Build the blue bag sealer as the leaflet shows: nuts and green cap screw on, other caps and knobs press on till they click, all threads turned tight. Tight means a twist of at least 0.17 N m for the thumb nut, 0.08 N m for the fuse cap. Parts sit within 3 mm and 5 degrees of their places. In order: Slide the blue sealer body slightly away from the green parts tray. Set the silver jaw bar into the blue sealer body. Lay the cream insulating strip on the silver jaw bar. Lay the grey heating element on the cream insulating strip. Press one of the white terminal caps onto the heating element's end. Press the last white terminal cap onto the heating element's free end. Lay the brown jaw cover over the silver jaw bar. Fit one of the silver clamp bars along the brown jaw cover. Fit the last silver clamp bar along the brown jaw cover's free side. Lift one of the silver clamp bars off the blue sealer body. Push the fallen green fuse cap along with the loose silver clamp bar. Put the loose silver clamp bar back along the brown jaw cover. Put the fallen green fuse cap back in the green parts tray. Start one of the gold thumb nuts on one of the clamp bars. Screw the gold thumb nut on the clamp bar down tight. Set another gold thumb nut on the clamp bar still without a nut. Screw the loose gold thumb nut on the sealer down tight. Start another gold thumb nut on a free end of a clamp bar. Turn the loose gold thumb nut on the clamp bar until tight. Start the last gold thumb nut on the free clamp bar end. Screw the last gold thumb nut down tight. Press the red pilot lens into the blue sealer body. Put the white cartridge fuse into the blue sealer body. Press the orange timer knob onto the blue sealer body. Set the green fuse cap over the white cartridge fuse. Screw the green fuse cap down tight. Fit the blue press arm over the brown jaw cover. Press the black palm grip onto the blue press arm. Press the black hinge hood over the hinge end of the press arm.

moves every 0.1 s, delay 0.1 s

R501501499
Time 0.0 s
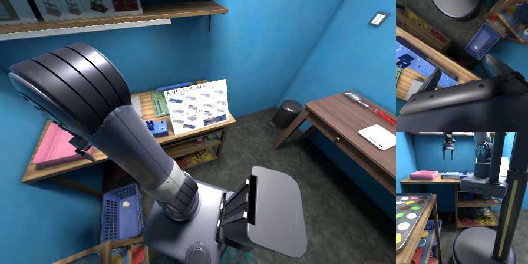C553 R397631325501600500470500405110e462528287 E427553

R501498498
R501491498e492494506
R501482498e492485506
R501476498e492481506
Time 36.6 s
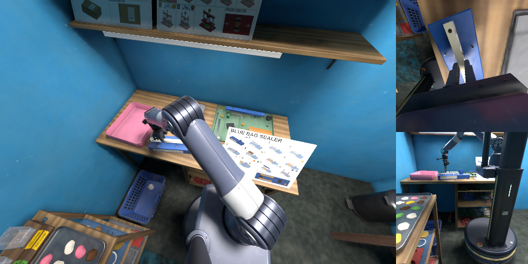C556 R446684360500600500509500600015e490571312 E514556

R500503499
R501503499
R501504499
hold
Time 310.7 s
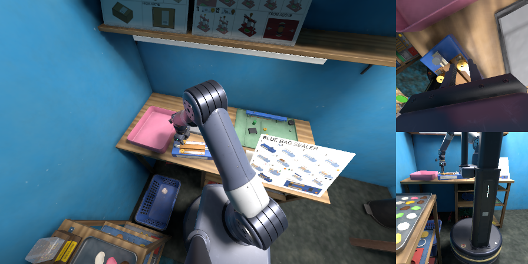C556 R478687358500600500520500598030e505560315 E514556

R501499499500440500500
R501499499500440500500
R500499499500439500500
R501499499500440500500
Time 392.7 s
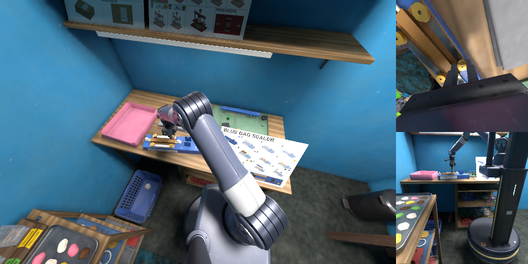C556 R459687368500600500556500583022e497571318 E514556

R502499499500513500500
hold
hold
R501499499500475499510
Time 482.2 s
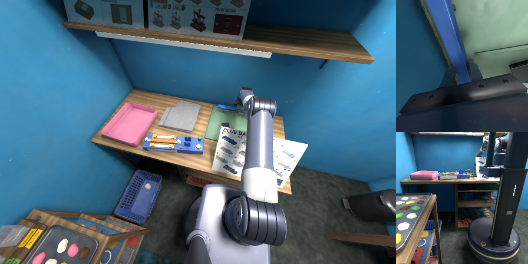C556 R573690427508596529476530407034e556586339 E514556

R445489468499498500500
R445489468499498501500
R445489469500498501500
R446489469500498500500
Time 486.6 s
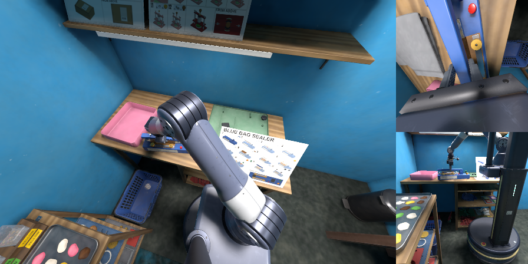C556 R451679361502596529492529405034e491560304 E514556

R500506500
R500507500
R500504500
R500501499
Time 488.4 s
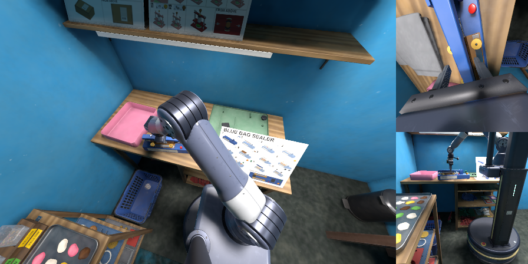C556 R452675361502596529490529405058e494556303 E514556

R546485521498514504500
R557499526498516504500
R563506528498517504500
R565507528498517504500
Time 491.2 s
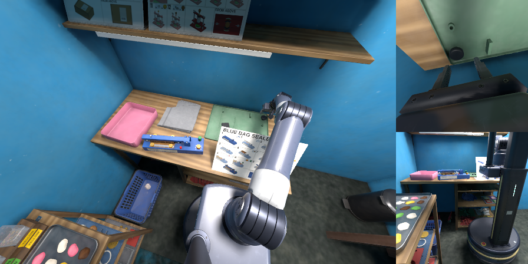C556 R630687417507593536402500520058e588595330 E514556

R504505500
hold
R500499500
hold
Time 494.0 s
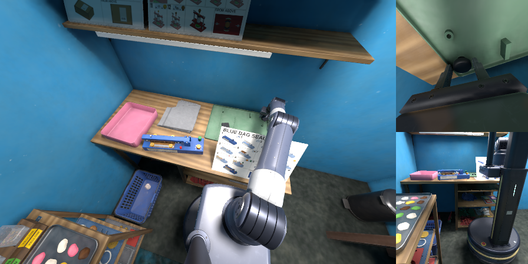C556 R630701418512595530408500538043e587608333 E514556

R500499500500500500490
R500499499500500500490
R500499499500500500490
hold
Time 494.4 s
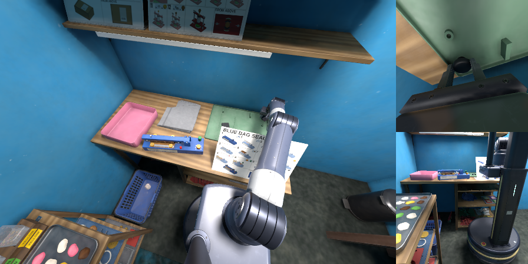C556 R630701418513595530408500538041e587609333 E514556

hold
hold
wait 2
R491491497
R481483494500499500500
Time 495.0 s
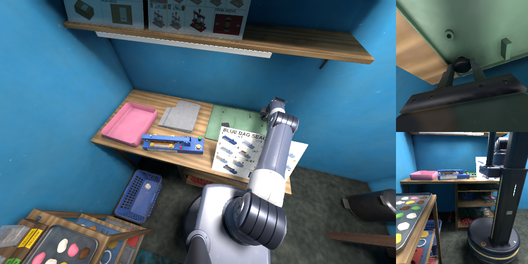C556 R630701418512595530408500538041e586606333 E514556

R465482490500498500500
R451488486500498500500
R440490483500498500500
R436490481500497501500
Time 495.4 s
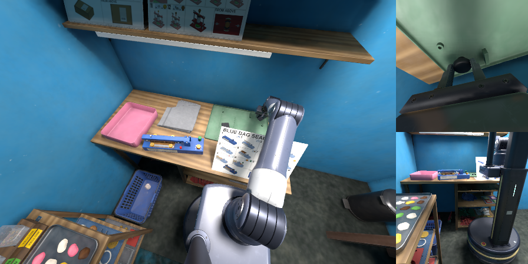C556 R613694414512594531407500536041e577586333 E514556

R435490480500497501500
R435489480499497501500
R434489480499497500500
R435490481500497500500
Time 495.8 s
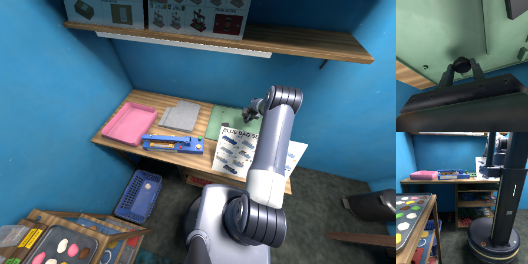C556 R585690406510594531405500532041e562571331 E514556

R435490481500497501500
R434489480500497501500
R434489480500497500500
R435490481500497500500
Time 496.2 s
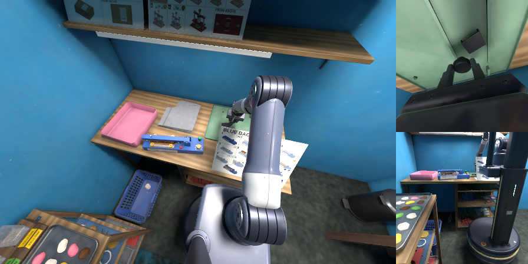C556 R557685398509594532404500528041e546561327 E514556

R435490481499497501500
R435489480499498501500
R435489480500497500500
R435489481500497500500
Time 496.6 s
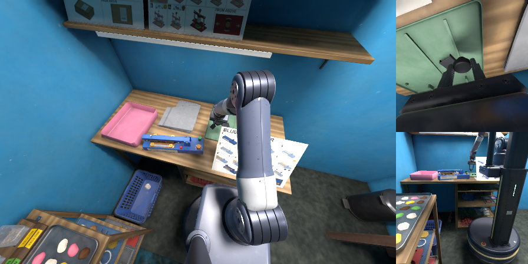C556 R528681390508595532403500524041e530556322 E514556

R436489481500497501500
R435489480500497501500
R436489480500497501500
R435488480500497500500
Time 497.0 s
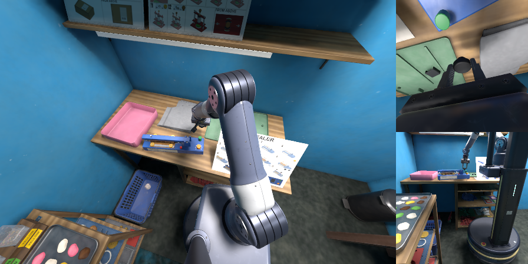C556 R500677382506594532402500519041e515554315 E514556

R435489480500497500500
R435489480500497501500
R436489481500497501500
R435488480500497501500
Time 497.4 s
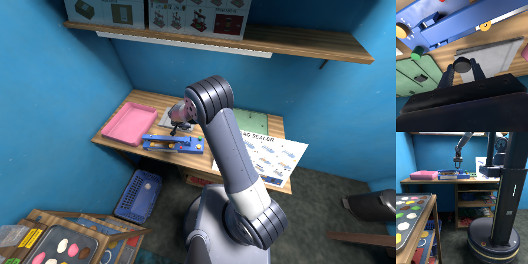C556 R472672374505594532401500515041e502555308 E514556

R438489481500497500500
R441490482500497500500
R447491484500498501500
R454493485500498501500
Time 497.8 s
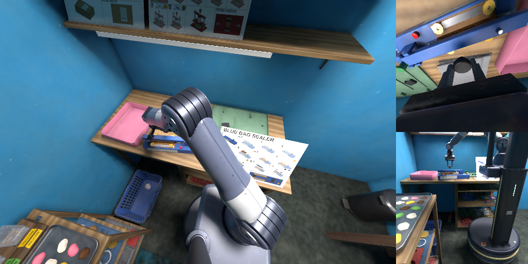C556 R446668367504594533401501511041e490559302 E514556

R462495488500498501500
R469498490
R479502493500499500500
R488505496
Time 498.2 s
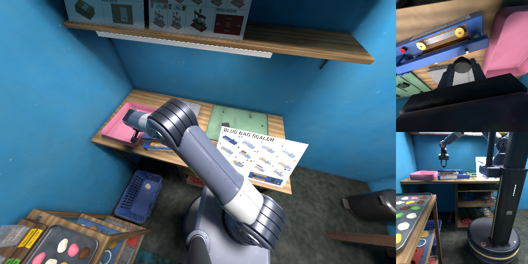C556 R430667362503594533400500509041e483565300 E514556

hold
R500500499
hold
hold
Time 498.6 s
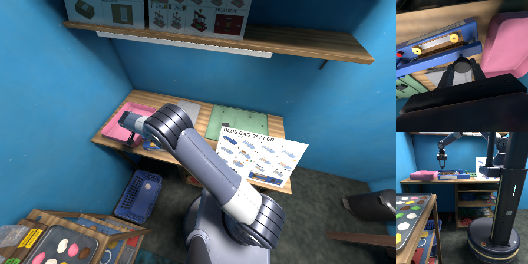C556 R428668362503594533400500509041e482566300 E514556

R501499500
hold
hold
R502499501
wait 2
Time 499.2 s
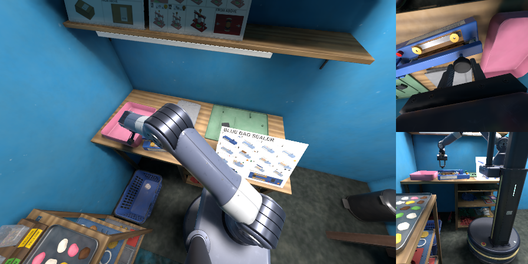C556 R428668362503594533400500509041e483566300 E514556

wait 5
R501502499
R500503499
R500504499
R500503500
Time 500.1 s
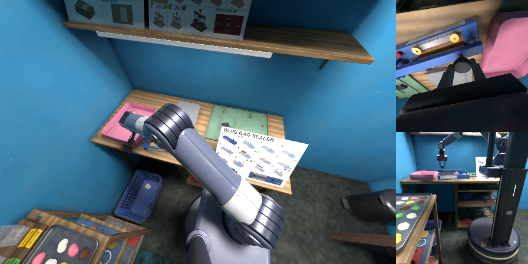C556 R428669362503594533400500509041e482567300 E514556

R501504500
R501503500
R501503499
hold
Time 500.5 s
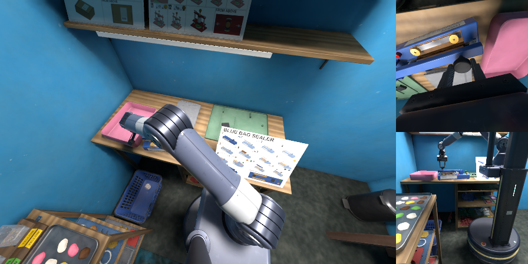C556 R428670362503594533400500509041e482567300 E514556

hold
R501502500
R501501500
R500500500
R500500499
R501500498
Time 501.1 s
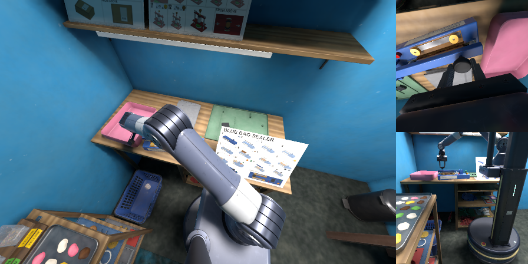C556 R427670362503594533400500509041e482567300 E514556

hold
R502500498
R502499499
R502499500
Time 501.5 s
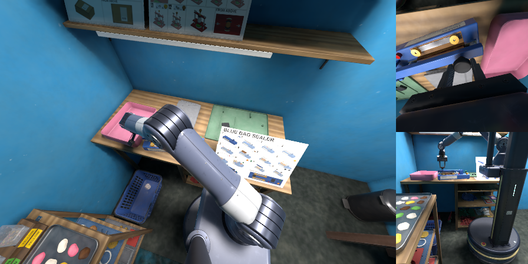C556 R428670362503594533400500509041e482567300 E514556

R502499501
hold
R501499501
R500499501
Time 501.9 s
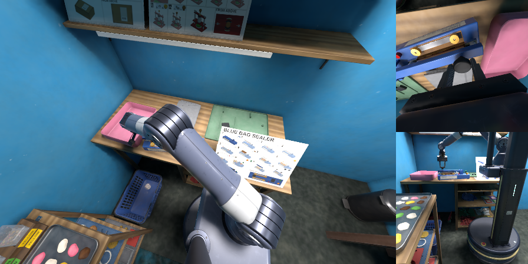C556 R428670362503594533400500509041e482567300 E514556

hold
R500499499
R501500498
hold
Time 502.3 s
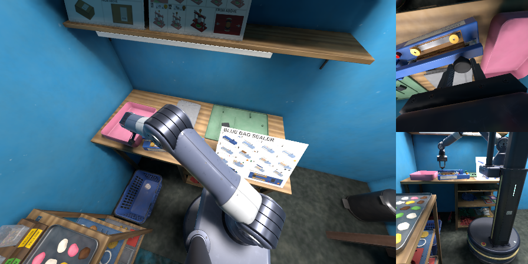C556 R428670362503594533400500509041e482567300 E514556

R501501499
hold
hold
hold
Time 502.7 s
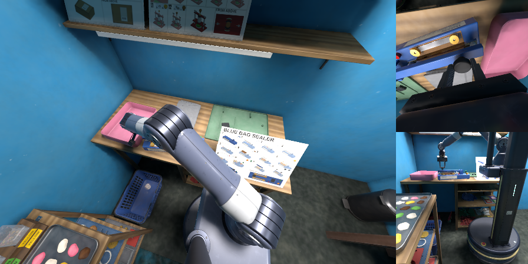C556 R428671362503594533400500509041e482567300 E514556

hold
hold
R501499499
R501499498
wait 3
R501502499
R501504499
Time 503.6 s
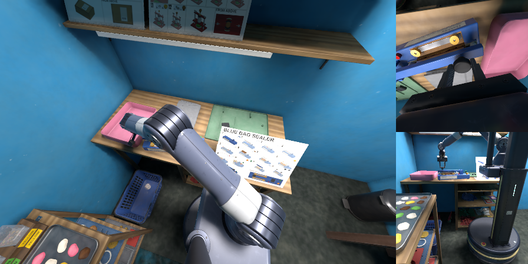C556 R428671362503594533400500509041e482567300 E514556

R501504499
R501504499
R501506499
R501508499
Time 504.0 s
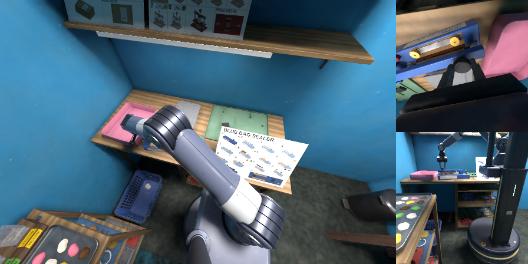C556 R428673362503594533400500509041e481568301 E514556

R501512499
R501516499
R501517499
hold
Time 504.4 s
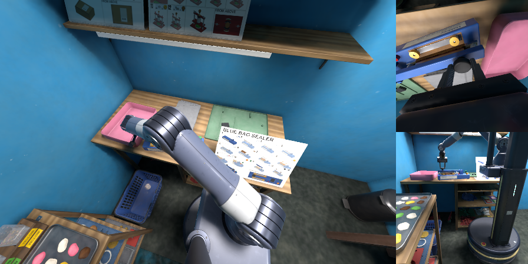C556 R427673362503594534400500509041e480569301 E514556

hold
R501509499
R501503499
R501499499
R501497499
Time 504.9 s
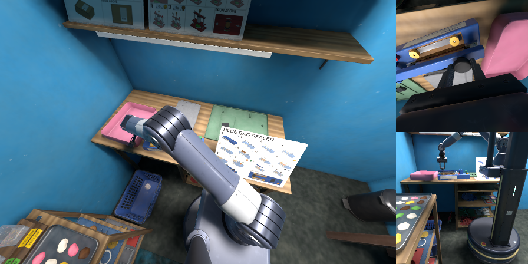C556 R428673362503594534400500509041e481568301 E514556

R501495499
R501493499
hold
hold
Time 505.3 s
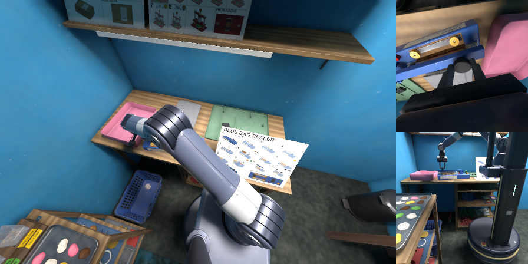C556 R428672362502595533400499509041e482567300 E514556

hold
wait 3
R501500499
R501501499
R501502500
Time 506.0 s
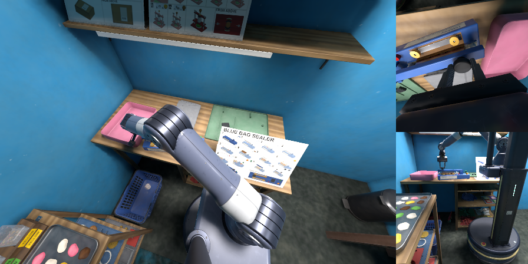C556 R428672362502594533400500509041e482568300 E514556

R501501500
R501500499
hold
hold
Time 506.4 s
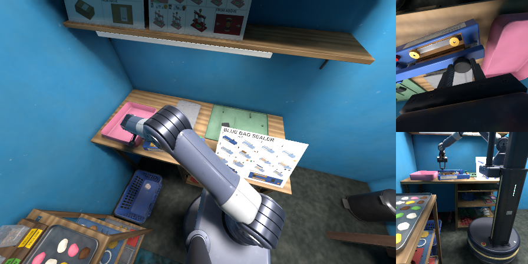C556 R428673362503594533400500509041e481568300 E514556

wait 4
R501499500500500500527
hold
hold
hold
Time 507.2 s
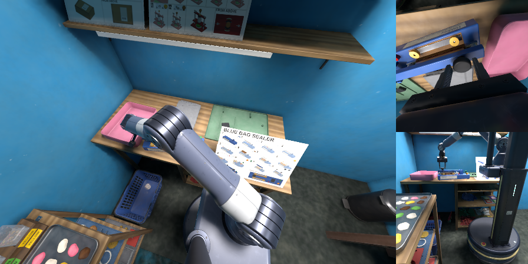C556 R428673362503594533400500509060e481568301 E514556

hold
hold
R503492499
R504478500
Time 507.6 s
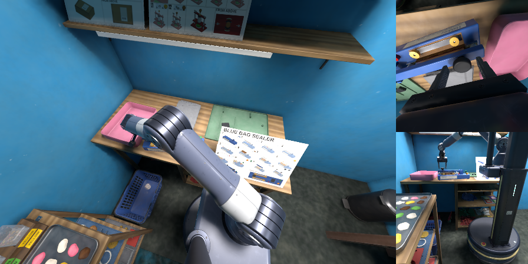C556 R428673362503594533400500509068e482568300 E514556

R515474504499499501500
R534482511497499501500
R551494516496499500500
R560505519495499500500
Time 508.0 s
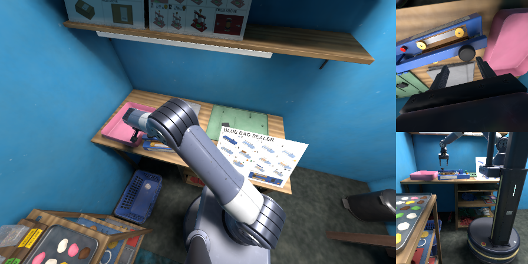C556 R438664365502595530400500508068e491559302 E514556

R564511520495498500500
R565512521495498500500
R564512520495499500500
R565512520495499500500
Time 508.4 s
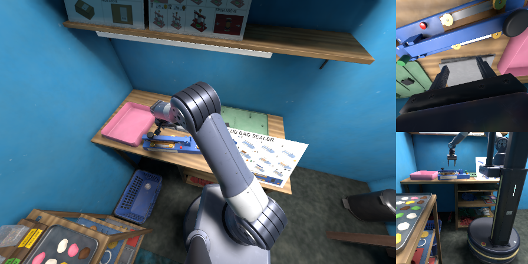C556 R465669373501597523400500505068e504555310 E514556

R564512520496498500500
R565512520496498499500
R565512520495499499500
R566512520495499500500
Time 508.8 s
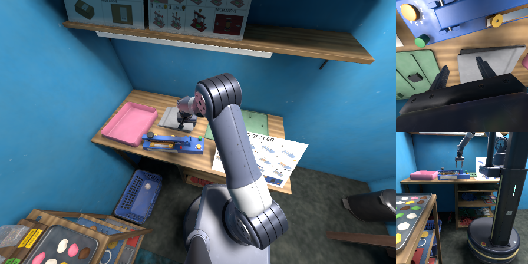C556 R492675382500599516400500503068e518557319 E514556

R565512520496498500500
R565512520496498499500
R563511520495499499500
R562511519495499500500
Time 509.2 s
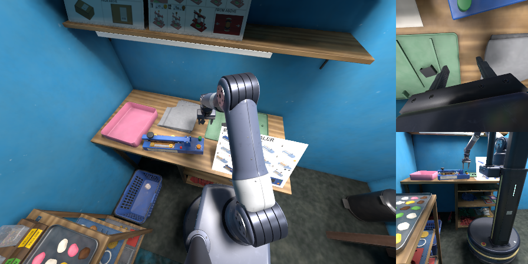C556 R520680391500600509400500500068e532563328 E514556

R559511517496499500500
R551509515497499500500
R543508512497499499500
R534508509498499499500
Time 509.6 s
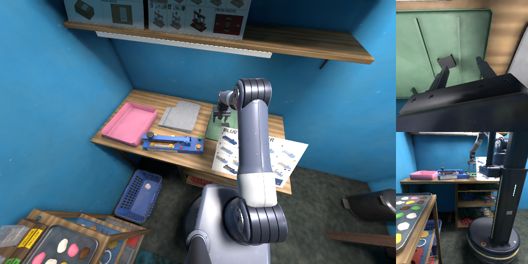C556 R544685398499600502400499499068e545571334 E514556

R525509507499499499500
R516510504499500500500
R508507502
R503502500
